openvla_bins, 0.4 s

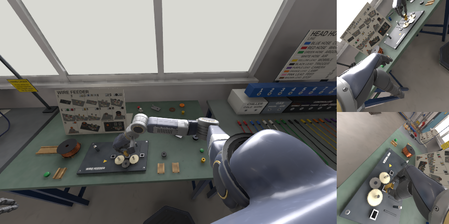R -233 216 608, 0 73 69, -100 4 -4, 4, tips 16 33 124, 16 59 125, 7 45 63, -10 42 56, -22 42 51. L -567 371 355, 0 73 69, -34 64 -68, 96, tips 15 12 123, 21 -106 124, 4 -106 125, -13 -107 122, -28 -104 102. Base. Head -32 43. Camera 647, 0 -73 -69

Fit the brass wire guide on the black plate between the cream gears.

128 129 129 128 128 128 0 128 128 128 128 128 128 128 128 128 128 128 128 128 128 128 128 128 128 128 128 128 255 128 128 128 128 128 128 128 128 128 128 128 128 128 128 128 128 128 128 128 128
